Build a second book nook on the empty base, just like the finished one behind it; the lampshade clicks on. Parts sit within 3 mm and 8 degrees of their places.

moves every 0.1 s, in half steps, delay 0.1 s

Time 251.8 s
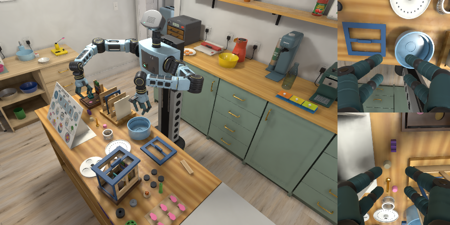C539 R356723578510599490571500570034t519475631i519525631m481525631r481475631e374661656 L466702510500600500427500568033t519525631i519475631m481474631r481526631e542653512

R506570501 L545564438500484500500
R506594501 L559584416500474500500
R506606501 L570598404500462500500
R506606501498502501500 L577604397498450501500
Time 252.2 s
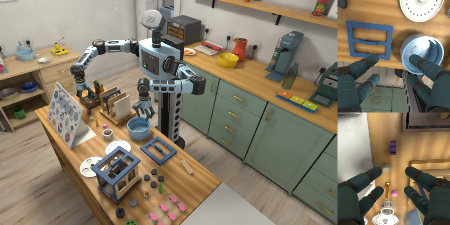C539 R356735578510599491571499570034t519475631i519525631m481525631r481475631e374667655 L473712499500600501420499560046t519531631i519469631m481468631r481531631e549659514

R506588501 L582600393497438499500
R504566502 L587594390497430499500
R502538503 L594584390497424499500
L602576390497422499500
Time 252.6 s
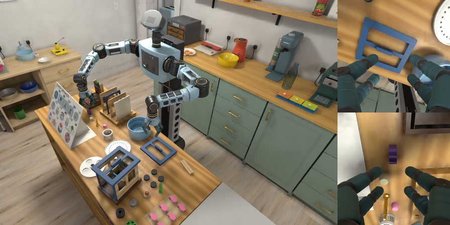C539 R357748578510599490572500570034t519475631i519525631m481525631r481475631e375671653 L484727484500600501406499534047t519532631i519469631m481468631r481531631e554663516

L613568396497422499500
L623562404499424498500
R501500502 L633560414497430499500
L639558427497436499500
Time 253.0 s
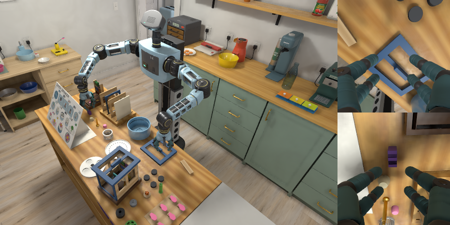C539 R357751578510599490572500569034t519475631i519525631m481525631r481475631e375672653 L502740466499600501400500491047t519532631i519469631m481468631r481531631e556665517

L643560447497446499500
L638560464497456499500
L617552481497470499500
L589540493499480498500
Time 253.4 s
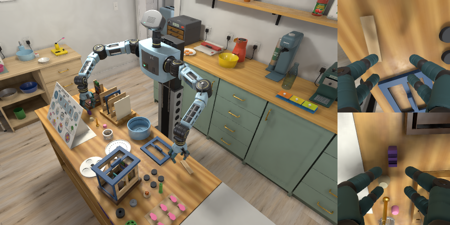C539 R357751578510599490572500569034t519475631i519525631m481525631r481475631e375672653 L525750456499600501409500459047t519532631i519468631m481468631r481531631e559667519

L555522499
hold
hold
L502498503497500499500
